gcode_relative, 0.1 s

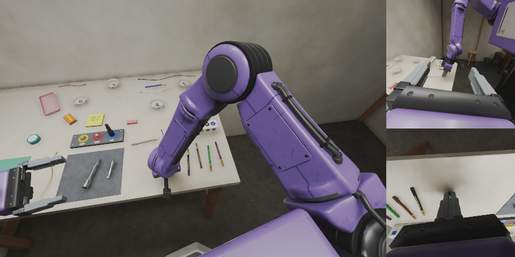R 451 -50 28, 32 -3 -95, 8 100 0, 4. L 416 216 264, -3 -100 -8, -99 4 -15, 94. Base. Camera 120 -28 709, 57 -23 -79, -37 -93 0

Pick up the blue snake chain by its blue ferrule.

T1 G91 G1 X3.8 Y-0.2 Z12.5 A-0.2 B-0.5 C0.1 S0.3
